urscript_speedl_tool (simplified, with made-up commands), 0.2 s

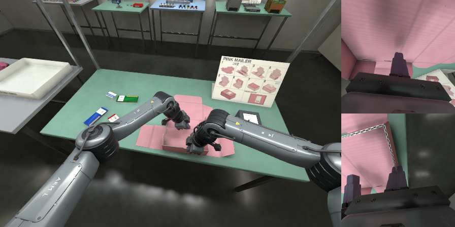R 99 643 264, -21 98 8, -14 5 -99, 2. L 101 656 408, 47 88 9, 7 -14 99, 0. Base. Head 8 52. Camera 711, 0 79 61, 100 0 0

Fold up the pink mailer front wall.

right: speedl(in_tool([0.000, 0.000, 0.000, 0.00, 0.00, 0.00]), a=5)
right: rq_move(253)
left: speedl(in_tool([0.003, 0.064, -0.194, -0.13, 0.41, 0.07]), a=5)
left: rq_move(146)
set_base([0.000, 0.000, 0.00])
set_head([0.00, 0.00])
